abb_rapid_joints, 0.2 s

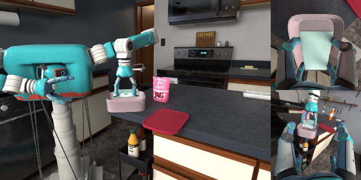R joints 89 36 -94 121 141 21 67, 356 139 117, 8 99 -15, 83 -15 -54, 126, tips 0 -73 123, 73 0 123, 0 73 123, -73 0 123. L joints 106 106 -101 135 -76 80 82, 328 397 83, 0 0 -100, 81 59 0, 96, tips 0 55 124, 54 0 124, 0 -54 124, -54 0 123. Torso joints 419. Camera 1076 301 299, -95 18 -27, 19 98 -2
T_ROB_R: MoveAbsJ [89.0,36.3,-93.5,121.0,141.2,20.7,66.6], vmax, fine, tool0;
T_ROB_R: g_MoveTo 126.1;
T_ROB_R: Set_thumb [0.0,-72.6,123.1];
T_ROB_R: Set_index [72.7,0.0,123.5];
T_ROB_R: Set_middle [0.0,73.0,122.8];
T_ROB_R: Set_ring [-72.8,0.0,123.0];
T_ROB_L: MoveAbsJ [106.1,106.2,-100.6,135.0,-76.4,79.7,82.3], vmax, fine, tool0;
T_ROB_L: g_MoveTo 95.7;
T_ROB_L: Set_thumb [0.0,55.0,123.7];
T_ROB_L: Set_index [53.5,0.0,123.6];
T_ROB_L: Set_middle [0.0,-54.1,123.8];
T_ROB_L: Set_ring [-54.1,0.0,123.5];
Set_torso [418.6];

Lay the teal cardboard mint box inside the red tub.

T_ROB_R: Set_thumb [0.0,-71.7,123.1];
T_ROB_R: Set_index [73.2,0.0,123.4];
T_ROB_R: Set_middle [0.0,72.9,122.9];
T_ROB_R: Set_ring [-72.7,0.0,123.1];
T_ROB_L: MoveAbsJ [102.0,105.1,-102.4,135.7,-80.7,75.3,83.3], vmax, fine, tool0;
T_ROB_L: g_MoveTo 80.6;
T_ROB_L: Set_thumb [0.0,38.1,123.4];
T_ROB_L: Set_index [27.6,0.0,121.3];
T_ROB_L: Set_middle [-1.0,-27.1,120.8];
T_ROB_L: Set_ring [-27.0,0.0,121.2];
